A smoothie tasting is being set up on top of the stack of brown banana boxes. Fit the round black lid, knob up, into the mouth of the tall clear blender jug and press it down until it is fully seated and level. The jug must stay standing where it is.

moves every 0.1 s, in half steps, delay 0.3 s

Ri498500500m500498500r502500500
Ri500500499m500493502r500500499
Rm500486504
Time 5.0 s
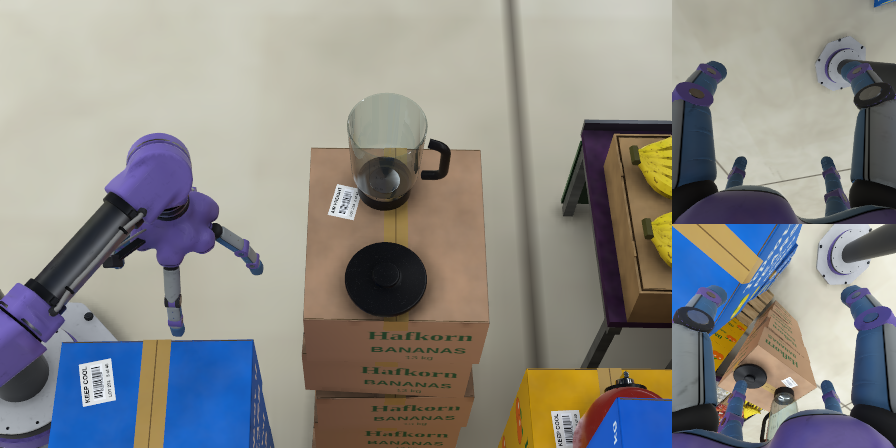C559 R430861445500600500505500600195t500390679i609500679m500609679r391500679 L335861645500600500546500411195t500610679i610500679m500390679r390500679

Ri499500499m500486504r501500499
Ri498500500m500486503r502500500
Ri497500500m500486503r503500500
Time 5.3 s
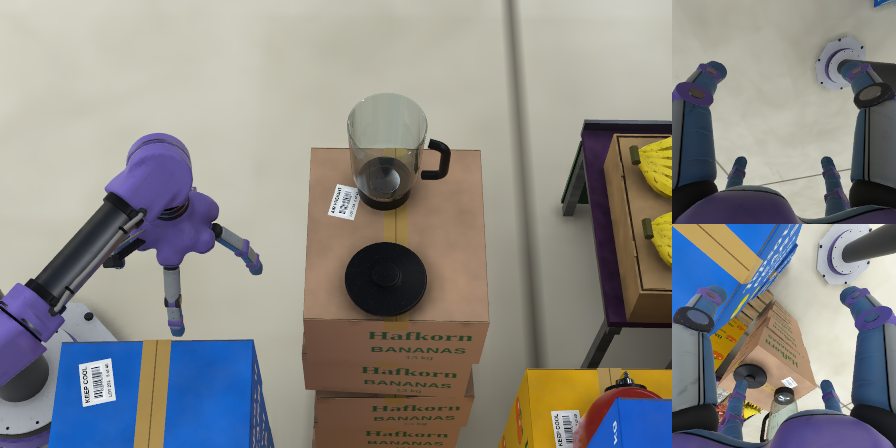C559 R430861445500600500505500600195t500390679i608500679m500605680r392500679 L335861645500600500546500411195t500610679i610500679m500390679r390500679

Ri496500500m500486502r504500500
Ri496500500m500486502r504500500
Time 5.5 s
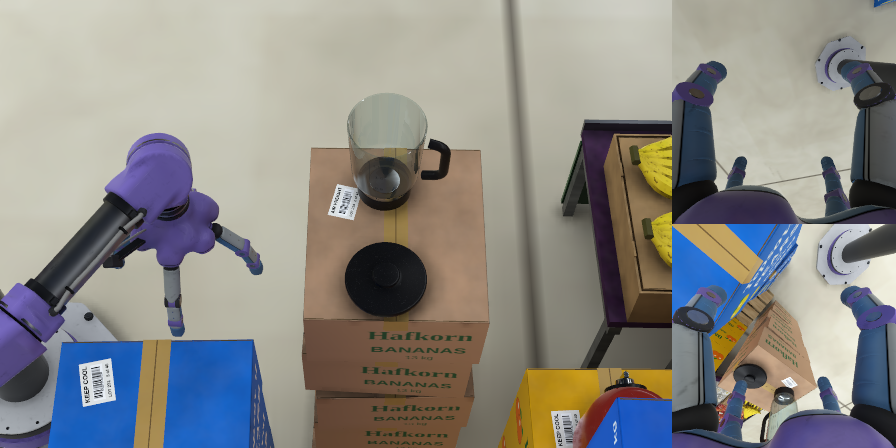C559 R430861445500600500505500600186t500390679i608500678m500596683r392500678 L335861645500600500546500411195t500610679i610500679m500390679r390500679

Ri496500500m500486501r504500500
Ri495500501m500486501r505500501
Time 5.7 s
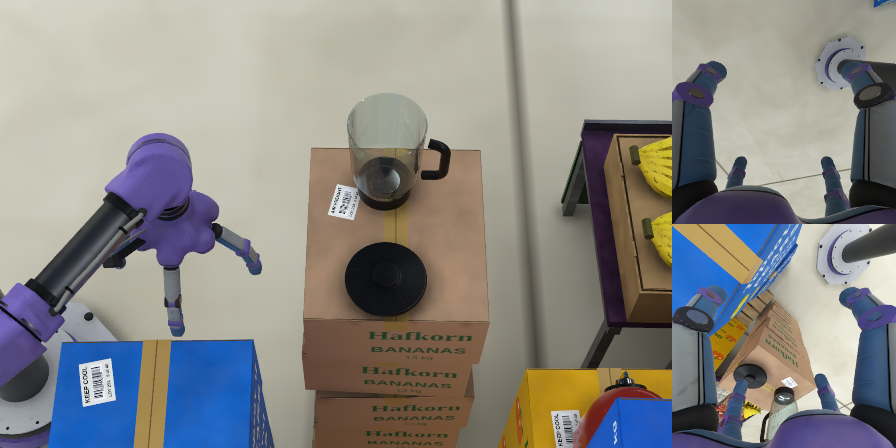C559 R430861445500600500505500600178t500390679i606500678m500588684r394500678 L335861645500600500546500411195t500610679i610500679m500390679r390500679

Ri495500500m500486500r505500500
Rm500486500
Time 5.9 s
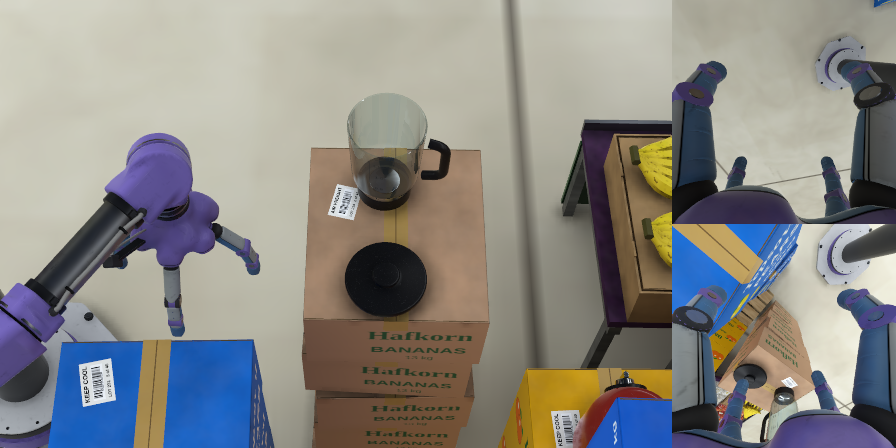C559 R430861445500600500505500600170t500390679i603500678m500580685r397500678 L335861645500600500546500411195t500610679i610500679m500390679r390500679

Ri498500500m500486499r502500500
Rm500486499
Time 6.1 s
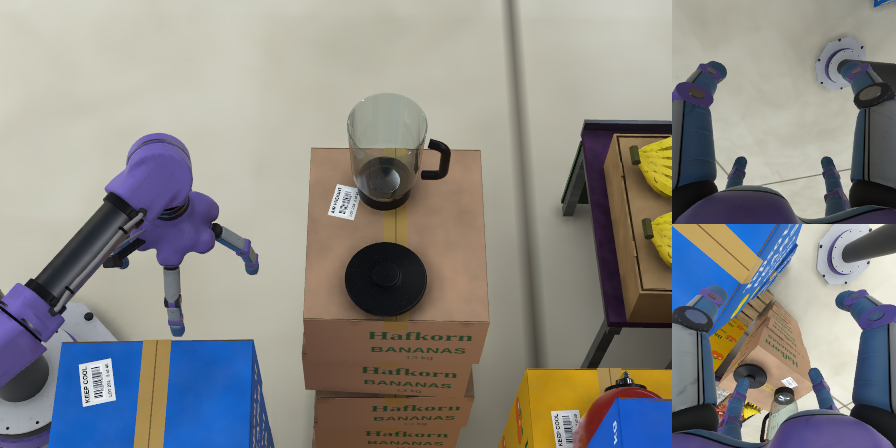C559 R430861445500600500505500600161t500390679i600500679m500571686r400500679 L335861645500600500546500411195t500610679i610500679m500390679r390500679

R503498499m500486498
R517490494504496498500m500487498
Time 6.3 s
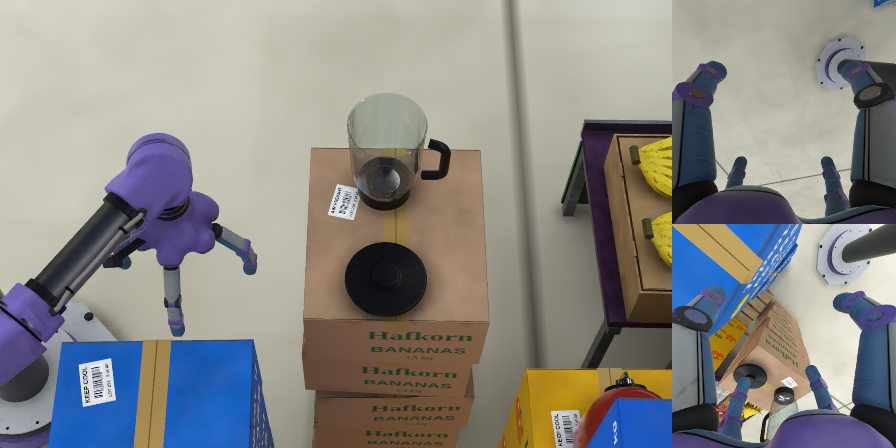C559 R430861445500600500505500600153t500390679i597500679m500563686r403500679 L335861645500600500546500411195t500610679i610500679m500390679r390500679

R537478487508494493500m500487497
R562466476514490487500m500487497
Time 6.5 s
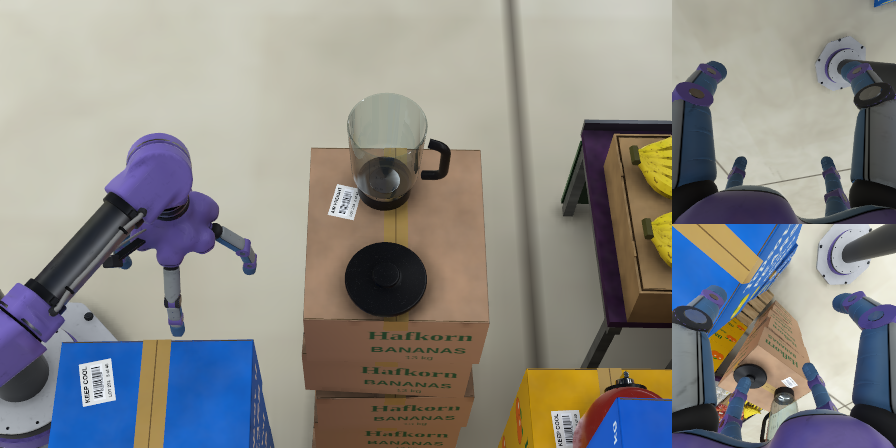C559 R430861445500600500505500600145t500390679i597500679m500554685r403500679 L335861645500600500546500411195t500610679i610500679m500390679r390500679

R582454466517486482500m500487496
R594448459522482478500m500487496
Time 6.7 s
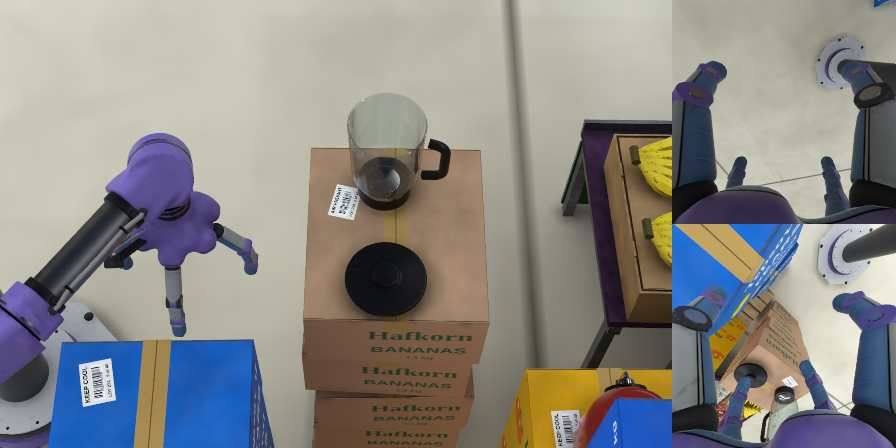C559 R433859445501600502503498600137t500390679i597500679m500547684r403500679 L335861645500600500546500411195t500610679i610500679m500390679r390500679

R602444455524480474500m500487495
R606444452528480472500m500488495
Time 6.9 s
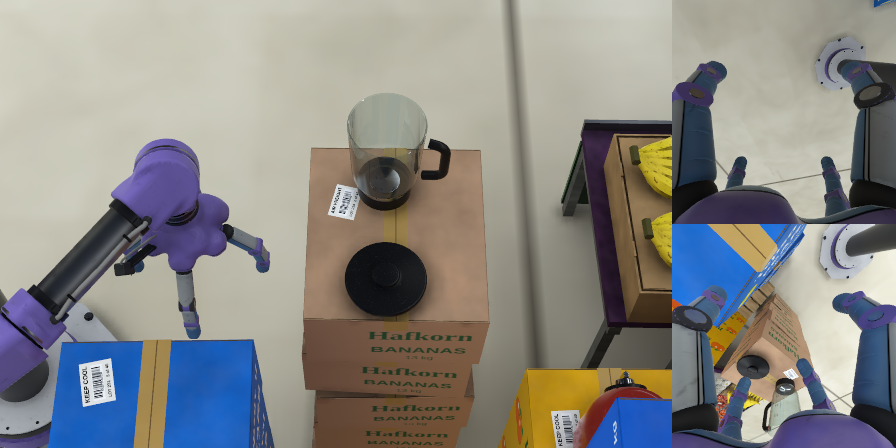C559 R440855442506600508499492600129t500390679i597500679m500539682r403500679 L335861645500600500546500411195t500610679i610500679m500390679r390500679

R605444449529482468500m500488494
R601448452529484466500m500488494
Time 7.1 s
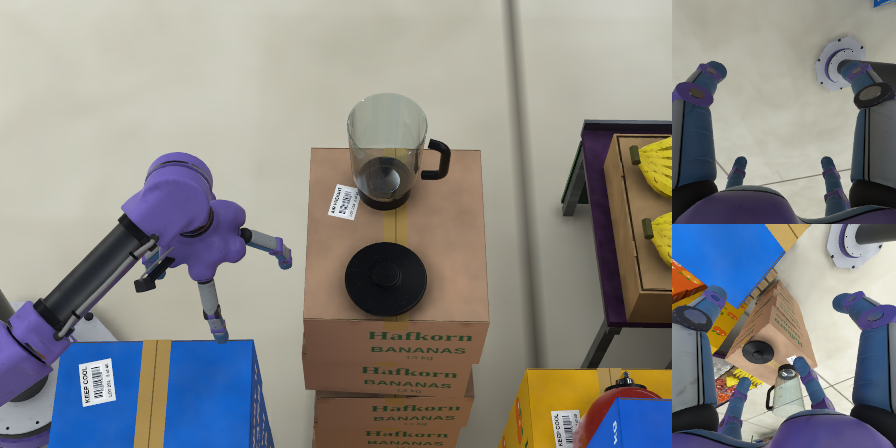C559 R450849438513598517491484598121t500390679i597500679m500531679r403500679 L335861645500600500546500411195t500610679i610500679m500390679r390500679

R598454453527484465500m500489494
R597456454528486463500m500489493
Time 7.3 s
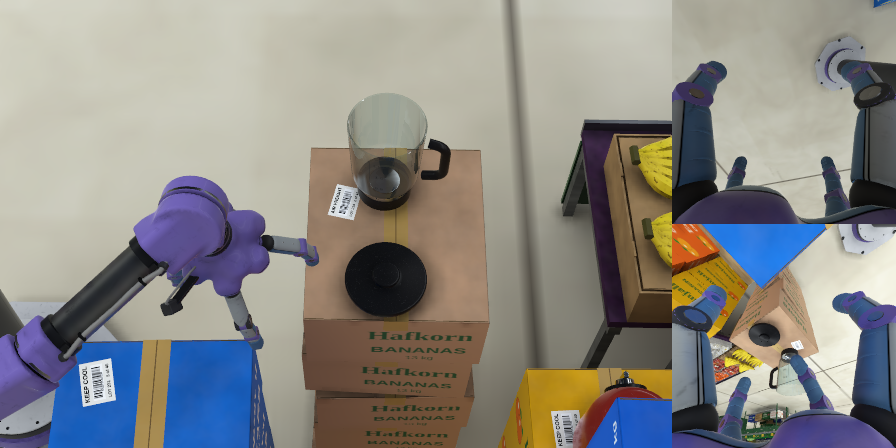C559 R461843433521594528482476595114t500390679i597500679m500524676r403500679 L335861645500600500546500411195t500610679i610500679m500390679r390500679

R603456453530486460500m500489493
R607458453531488458500m500489492
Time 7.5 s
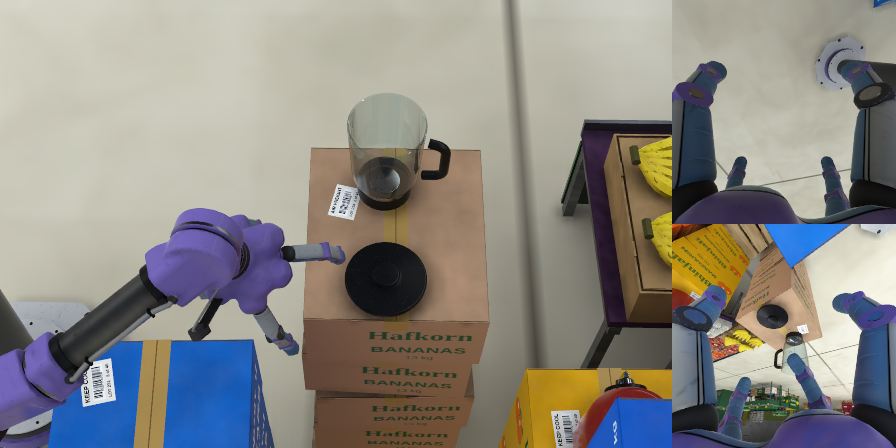C559 R472838428529587539472469591107t500390679i597500679m500517672r403500679 L335861645500600500546500411195t500610679i610500679m500390679r390500679

R607462457530490455500m500490492
R605466461528492454500m500490492
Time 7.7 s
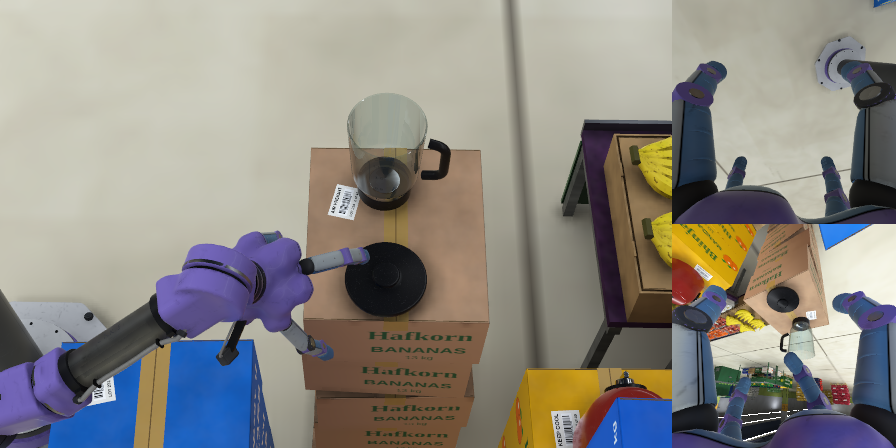C559 R482833423538578549463464586101t500390679i597500679m500510668r403500679 L335861645500600500546500411195t500610679i610500679m500390679r390500679

R607470462528494451500m500491491
R611478471528500451500m500491491
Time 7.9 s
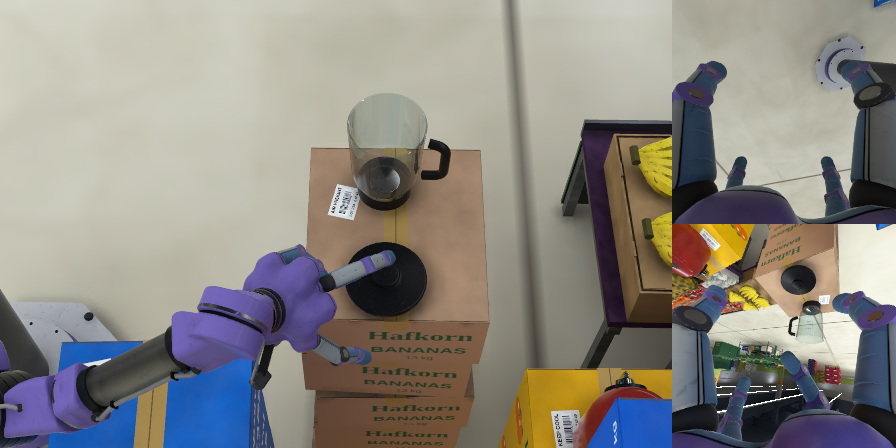C559 R493829418546566560453461579094t500390679i597500679m500503664r403500679 L335861645500600500546500411195t500610679i610500679m500390679r390500679

R611482476526504450500m500491491
R611488483523510451500m500492491
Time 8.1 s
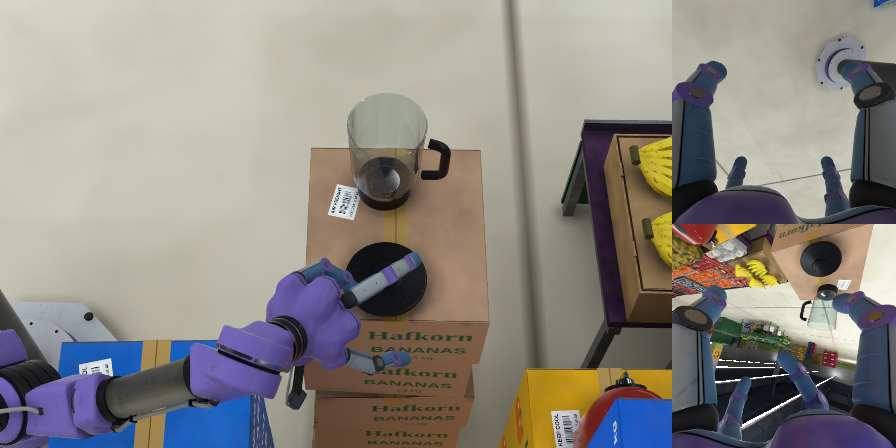C559 R503825414553551568444462573088t500390679i597500679m500498659r403500679 L334860645500600500546500411195t500610679i610500679m500390679r390500679

R614496494522516450500m500492490
R612504502518522453500m500493490
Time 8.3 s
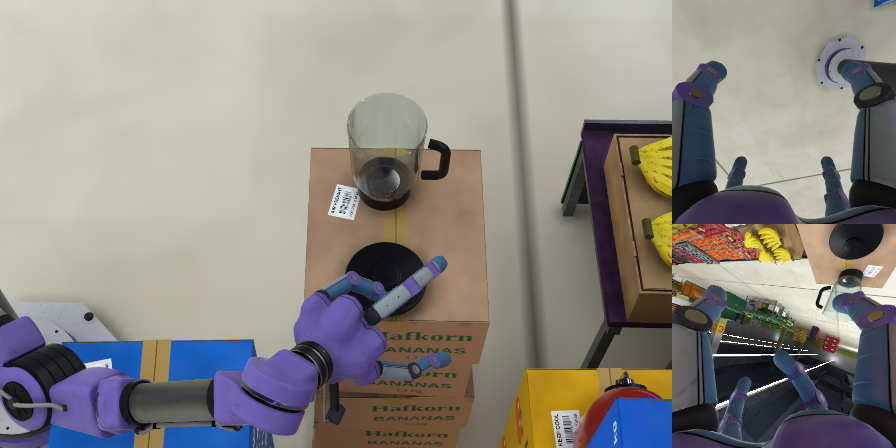C559 R515822412560535572437465569083t500390679i597500679m500492653r403500679 L335861645500600500546500411195t500610679i610500679m500390679r390500679

R609510507514528455500m500493490
R608516516512536459500m500493490
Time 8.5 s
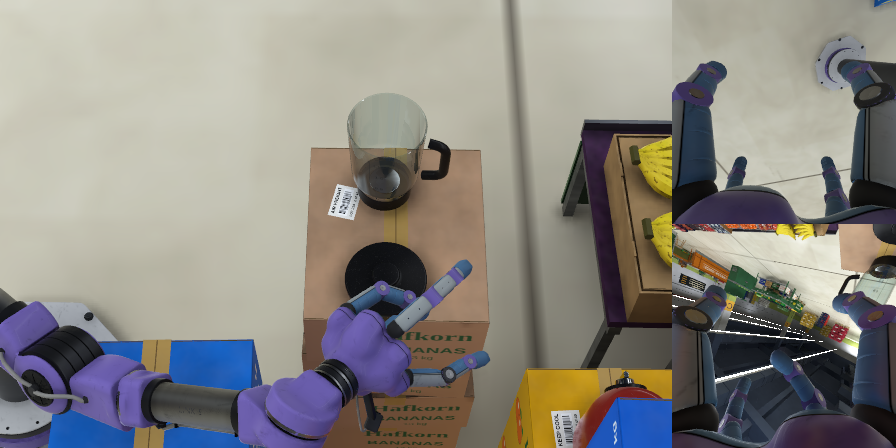C559 R526821410566518573433471568078t500390679i597500679m500487648r403500679 L335861645500600500546500411195t500610679i610500679m500390679r390500679

R607520522510542462500m500494490
R601524528507546472500m500494489
